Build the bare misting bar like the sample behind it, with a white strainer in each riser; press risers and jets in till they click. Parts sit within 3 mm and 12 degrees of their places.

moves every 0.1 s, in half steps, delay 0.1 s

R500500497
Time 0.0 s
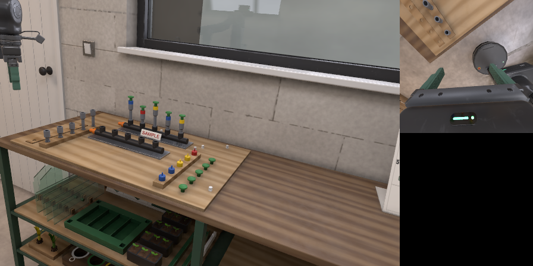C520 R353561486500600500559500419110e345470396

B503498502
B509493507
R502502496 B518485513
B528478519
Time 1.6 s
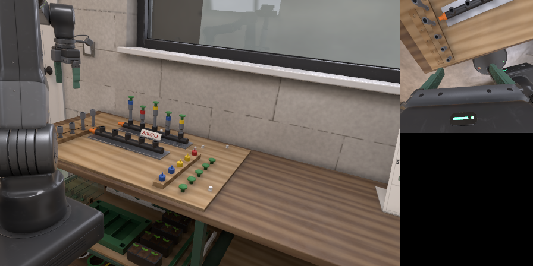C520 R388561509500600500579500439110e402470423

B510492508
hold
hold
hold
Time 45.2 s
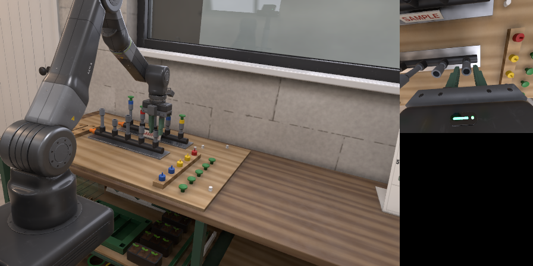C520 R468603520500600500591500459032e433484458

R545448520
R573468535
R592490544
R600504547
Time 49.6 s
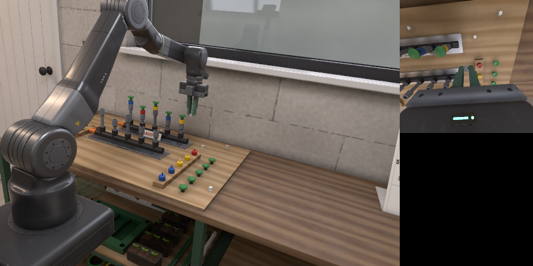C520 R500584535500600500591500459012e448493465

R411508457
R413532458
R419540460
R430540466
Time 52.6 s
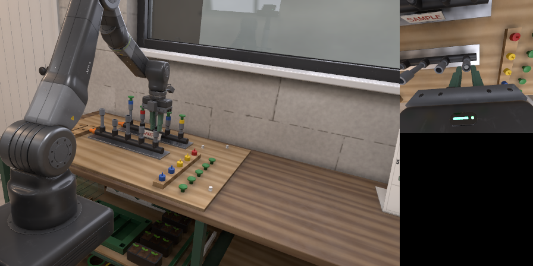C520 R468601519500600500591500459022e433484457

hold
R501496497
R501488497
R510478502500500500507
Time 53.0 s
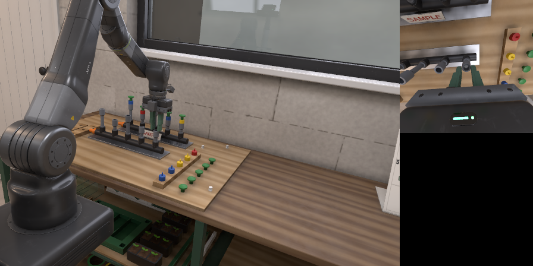C520 R468600519500600500591500459022e433484457

R527472513
R552480526
R577494540
R592508549
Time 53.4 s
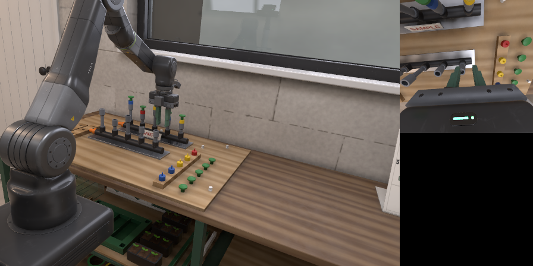C520 R476596524500600500591500459029e435484457

R594518550
R593526548502500499500
R591534547
R588544546
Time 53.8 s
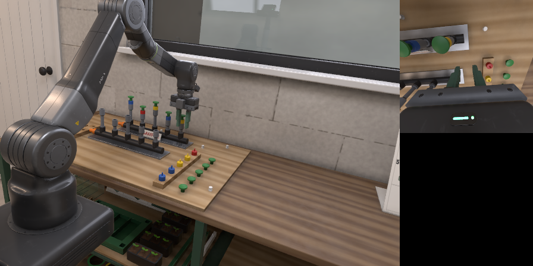C520 R496600535500600500591500459029e447495468

R583554544
R572560537
R555560529
R536550520
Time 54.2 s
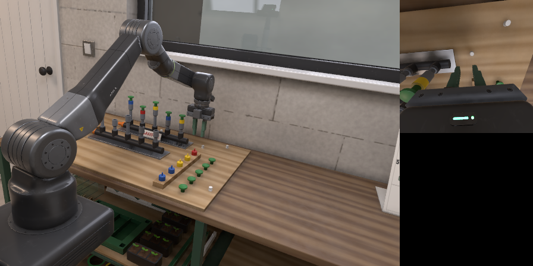C520 R513613544499600500591500459029e458511479

R522534510
R509518505
R500506500
hold
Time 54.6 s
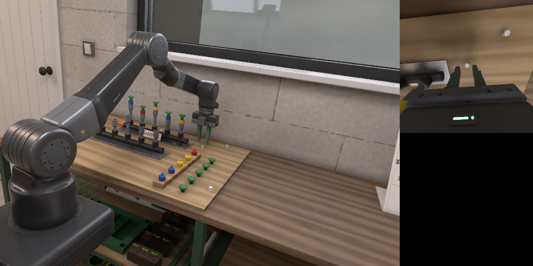C520 R517619546500600500591500459029e463520483

hold
hold
R502514499
R504528498
R504528498
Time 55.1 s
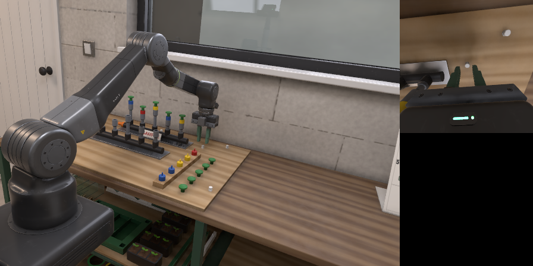C520 R517620546500600500591500459029e463520483

R501514497
R498506496
hold
hold
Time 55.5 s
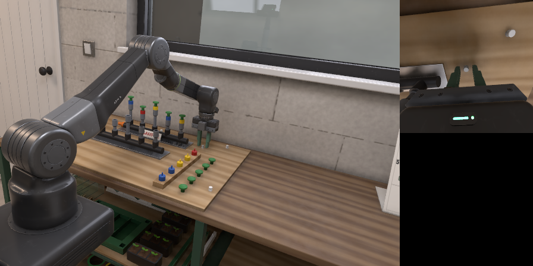C520 R518625546500600500591500459029e464523484

R498498501500500500480
hold
hold
hold
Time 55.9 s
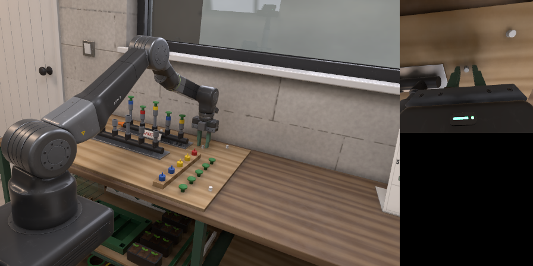C520 R518625546500600500591500459028e464523484

hold
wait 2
R499492498
R498484496
R497466497
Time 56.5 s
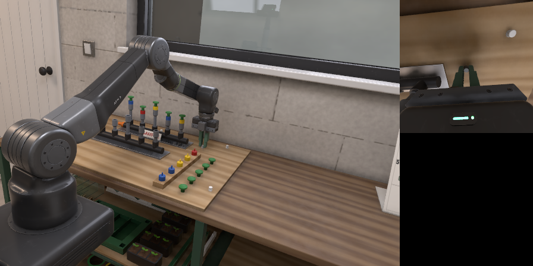C520 R518625546500600500591500459012e464523484

R490450496
R473430492
R453420487
R436420481
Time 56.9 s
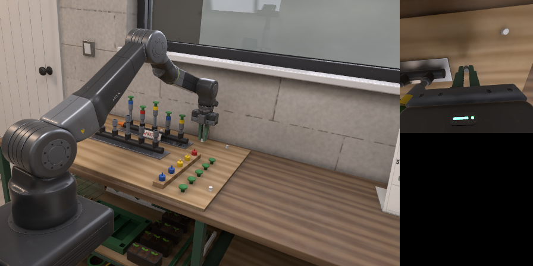C520 R515615545500600500591500459012e461516481

R424430478
R414442475
R409452473
R406462472
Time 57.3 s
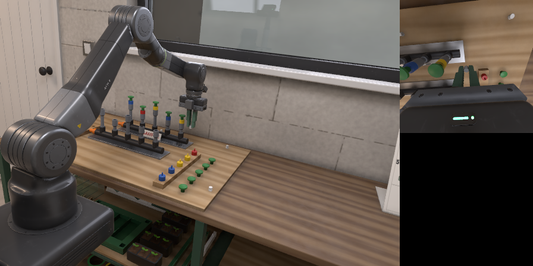C520 R500600541500600500591500459012e450501473

R403468471
R402476472
R401480470
R401486470
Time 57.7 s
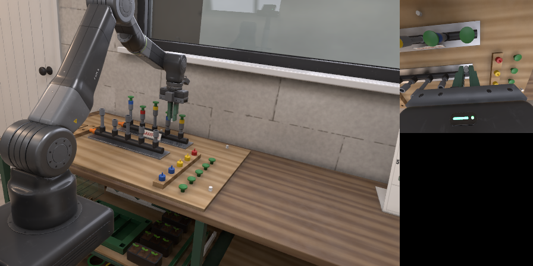C520 R480593535500600500591500459012e438490465

R403492471
R414498475
R429502480
R450506484
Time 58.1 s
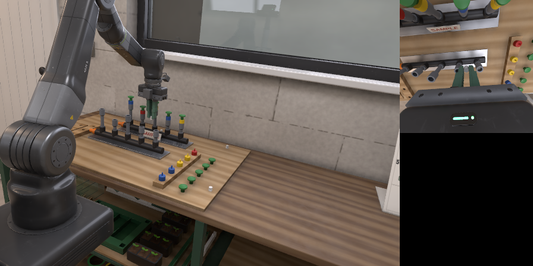C520 R459592529500600500591500459012e428483457

R471504488
R487502495
hold
hold
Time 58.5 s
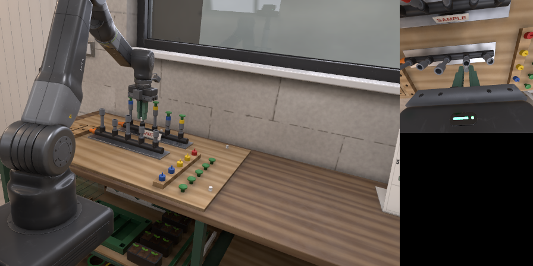C520 R452593527500600500591500459012e425482455

hold
hold
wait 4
R500516496
R500532496
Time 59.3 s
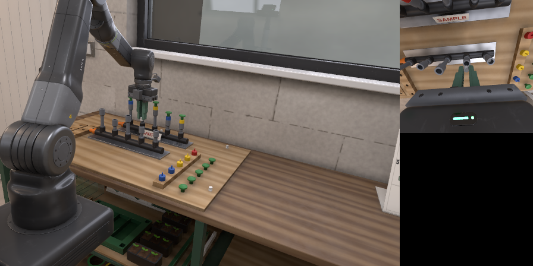C520 R452593527500600500591500459012e425482455

R501534497
R499524498
R498516496
R499512498
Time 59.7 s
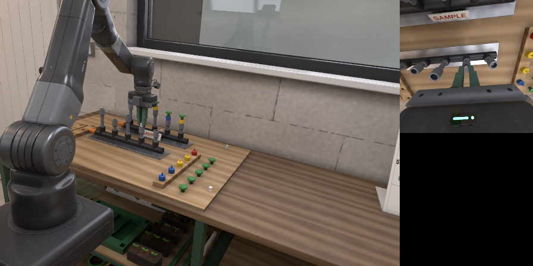C520 R452600527500600500591500459012e425484459

R501506497
hold
hold
hold
R499498498500500500510
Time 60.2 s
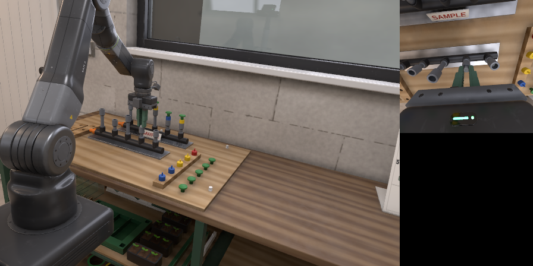C520 R452601527500600500591500459012e426484459

hold
hold
hold
hold
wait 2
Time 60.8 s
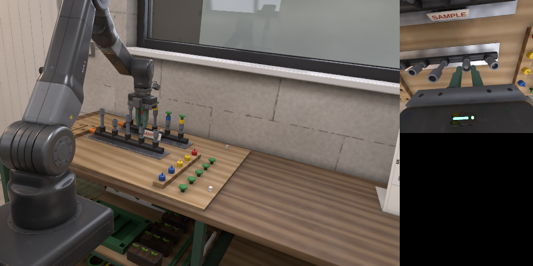C520 R452601527500600500591500459022e426484459

R499492498
R504484498500500500507
R521476504502500499500
R546478511
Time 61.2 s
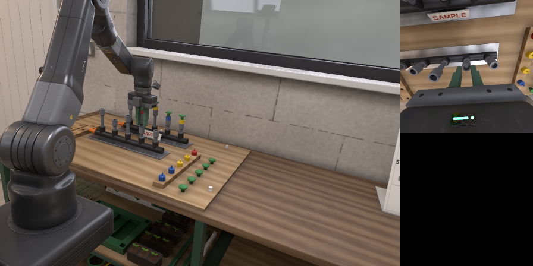C520 R452599527500600500591500459022e425484459

R575488519504500498500
R597500525504500498500
R607508527506500498500
R607512527506500498500
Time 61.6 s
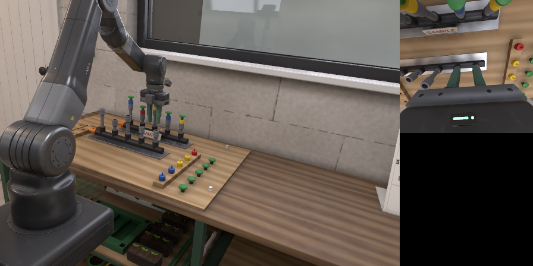C520 R467597531501600502591500459029e432486461

R606516525505500496500
R605518528505500496500
R605522528507500497500
R605524528507500497500
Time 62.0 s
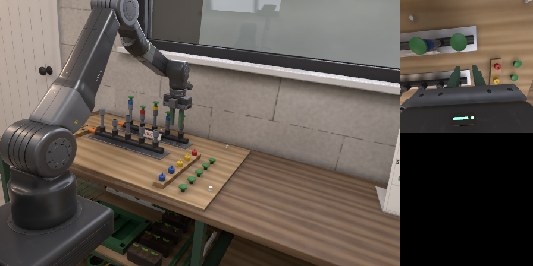C520 R489600538502600505591500459029e444494468

R604526526507500497500
R603526529507500495500
R602528527507500495500
R602532527507500495500
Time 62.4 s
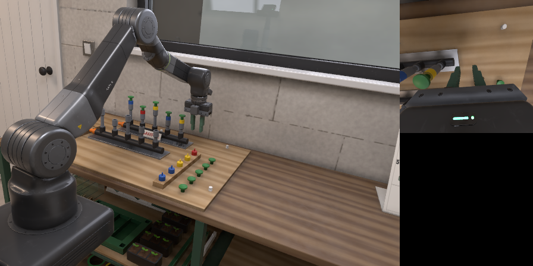C520 R512606544504599510591500459029e456506474

R602534527506500498500
R598536527506500498500
R587534522506500498500
R570530518
